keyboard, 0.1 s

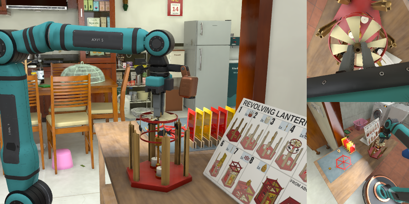R 19 261 1051, -1 100 0, 43 0 90, 17. Camera 491, 0 21 98, 100 -1 0

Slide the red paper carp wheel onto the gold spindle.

> a1 f2 x17
